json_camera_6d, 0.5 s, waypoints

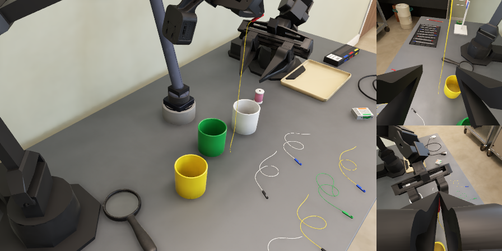R 113 -185 555, 64 24 73, 52 57 -64, 0. L 125 -100 655, -52 82 -23, -81 -39 45, 41. Camera 1422, 1 -78 -63
{"right": {"position": [0.113, -0.185, 0.555], "rotation": [0.569, -0.787, -0.236, 0.519, 0.567, -0.640], "gripper": 0.000}, "left": {"position": [0.125, -0.100, 0.655], "rotation": [-0.279, -0.422, -0.862, -0.806, -0.385, 0.450], "gripper": 0.041}}

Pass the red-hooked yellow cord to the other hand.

{"right": {"position": [0.113, -0.185, 0.555], "rotation": [0.570, -0.787, -0.236, 0.518, 0.568, -0.640], "gripper": 0.000}, "left": {"position": [0.099, -0.086, 0.632], "rotation": [-0.281, -0.421, -0.862, -0.803, -0.389, 0.451], "gripper": 0.033}}
